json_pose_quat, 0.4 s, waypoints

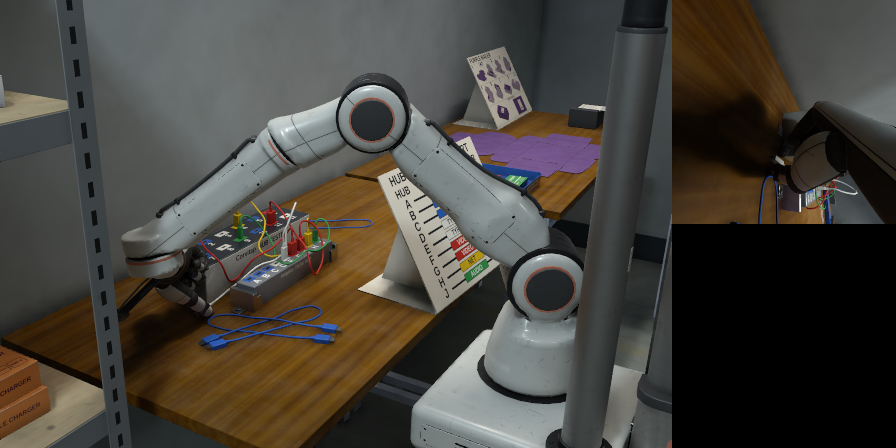R 686 94 902, -17 -60 -78, 92 -38 9, 4, tips 21 48 176, 22 84 178, 8 62 105, -14 57 94, -30 55 84. Base. Camera -224 1035 1560, 50 -79 -36, -84 -54 1
{"arm": {"position": [0.686, 0.094, 0.902], "rotation": [0.219, 0.793, 0.513, -0.247], "gripper": 0.004, "thumb": [0.021, 0.048, 0.176], "index": [0.022, 0.084, 0.178], "middle": [0.008, 0.062, 0.105], "ring": [-0.014, 0.057, 0.094], "little": [-0.030, 0.055, 0.084]}, "base": [0.000, 0.000, 0.000]}

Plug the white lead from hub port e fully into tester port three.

{"arm": {"position": [0.686, 0.093, 0.902], "gripper": 0.000, "thumb": [0.021, 0.054, 0.176], "index": [0.022, 0.077, 0.178]}}
